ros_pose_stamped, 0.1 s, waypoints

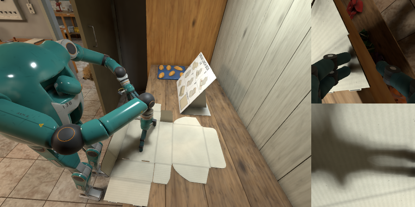R 531 -52 9, 0 1 -100, 20 98 1, 126, tips 0 -88 138, 12 85 140, -12 84 140. L 412 203 5, 47 -33 -82, -67 47 -58, 36, tips 0 27 145, 12 -25 147, -12 -26 147. Base. Camera 614 -509 599, -8 78 -62, 99 11 2
right_pose: {position: {x: 0.5308, y: -0.0522, z: 0.0088}, orientation: {x: 0.101, y: 0.995, z: 0.004, w: 0.001}}
right_gripper: {position: 0.1261}
right_thumb: {thumb_x: 0.0000, thumb_y: -0.0878, thumb_z: 0.1375}
right_index: {index_x: 0.0115, index_y: 0.0848, index_z: 0.1396}
right_middle: {middle_x: -0.0115, middle_y: 0.0843, middle_z: 0.1399}
left_pose: {position: {x: 0.4119, y: 0.2034, z: 0.0049}, orientation: {x: -0.437, y: 0.847, z: -0.268, w: 0.137}}
left_gripper: {position: 0.0361}
left_thumb: {thumb_x: 0.0000, thumb_y: 0.0275, thumb_z: 0.1455}
left_index: {index_x: 0.0115, index_y: -0.0255, index_z: 0.1470}
left_middle: {middle_x: -0.0115, middle_y: -0.0260, middle_z: 0.1470}
base: {forward: 0.0000, left: 0.0000, turn_left: 0.000}

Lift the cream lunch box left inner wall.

right_pose: {position: {x: 0.5302, y: -0.0524, z: -0.0016}, orientation: {x: 0.105, y: 0.994, z: 0.001, w: -0.003}}
right_thumb: {thumb_x: 0.0000, thumb_y: -0.0807, thumb_z: 0.1416}
right_index: {index_x: 0.0115, index_y: 0.0802, index_z: 0.1424}
right_middle: {middle_x: -0.0115, middle_y: 0.0806, middle_z: 0.1418}
left_pose: {position: {x: 0.4269, y: 0.2057, z: 0.0017}, orientation: {x: -0.440, y: 0.852, z: -0.253, w: 0.131}}
left_gripper: {position: 0.0363}
left_thumb: {thumb_x: 0.0000, thumb_y: 0.0276, thumb_z: 0.1454}
left_index: {index_x: 0.0115, index_y: -0.0257, index_z: 0.1469}
left_middle: {middle_x: -0.0115, middle_y: -0.0263, middle_z: 0.1470}
base: {forward: 0.0002, left: 0.0004, turn_left: 0.000}
